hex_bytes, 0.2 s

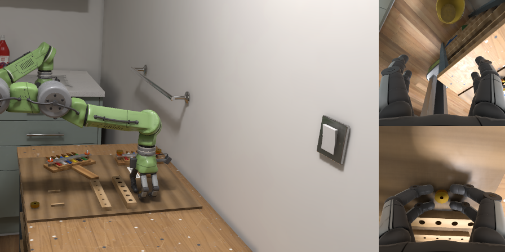R -91 689 1521, 0 100 0, 44 0 -90, 28, tips 19 -22 130, 18 22 130, -18 22 131, -18 -22 131. L -567 576 2032, 0 100 0, 90 0 -44, 126, tips 18 74 147, 18 -74 147, -18 -74 147, -18 74 147. Base. Camera 701, 3 27 96, 100 -9 0

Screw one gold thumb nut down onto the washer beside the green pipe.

7FB7F7828800800800C70800800800800800800800800800800800800800800800800800800000800800800800800800800800800800800800800800800
